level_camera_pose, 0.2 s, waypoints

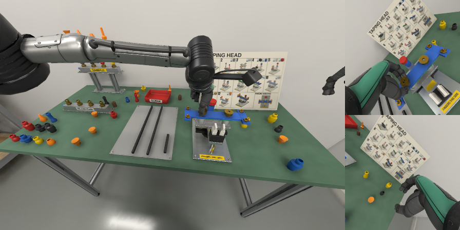R 508 194 305, 0 100 -1, -5 1 100, 40, tips 15 19 124, 23 74 126, 7 75 125, -10 41 66, -21 39 60. L 103 262 330, -2 100 0, -39 -1 -92, 20, tips 16 -29 124, 24 -65 125, 6 -62 125, -10 -40 62, -21 -39 57. Base. Head 7 31. Camera 410, -1 65 76, 100 2 0
R627548326500600499495501600040t500500500i500500500m500500500r500500500l500500500 L526565333498600500461499408020t500500500i500500500m500500500r500500500l500500500 B500500500 E500500

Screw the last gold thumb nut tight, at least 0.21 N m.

R627549326500600499495502600040m500501500r500500499 L526566333499600499423499436005t500485496i499511497m500508497r500500497l500500499 E499500
